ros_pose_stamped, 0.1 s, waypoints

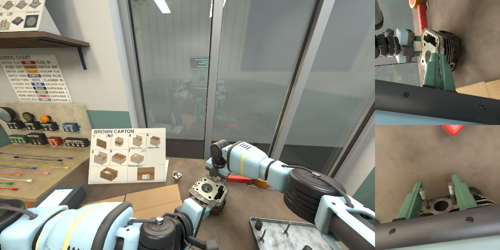R 663 -220 38, 1 1 -100, -74 -68 -1, 47. L 458 -104 152, 55 -65 -52, -35 39 -85, 1. Base. Head -7 23. Camera 205 -12 569, 91 -12 -39, -13 -99 0
right_pose: {position: {x: 0.6631, y: -0.2201, z: 0.0382}, orientation: {x: -0.915, y: 0.402, z: -0.002, w: 0.006}}
right_gripper: {position: 0.0466}
left_pose: {position: {x: 0.4583, y: -0.1035, z: 0.1517}, orientation: {x: -0.307, y: 0.816, z: -0.461, w: 0.167}}
left_gripper: {position: 0.0007}
base: {forward: 0.0000, left: 0.0000, turn_left: 0.000}
head: {pan: -0.129, tilt: 0.403}

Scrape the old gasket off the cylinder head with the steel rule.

right_pose: {position: {x: 0.6637, y: -0.2210, z: 0.0387}, orientation: {x: -0.916, y: 0.401, z: -0.002, w: 0.006}}
right_gripper: {position: 0.0366}
left_pose: {position: {x: 0.4942, y: -0.1421, z: 0.1324}, orientation: {x: -0.308, y: 0.815, z: -0.461, w: 0.167}}
left_gripper: {position: 0.0000}
head: {pan: -0.127, tilt: 0.403}
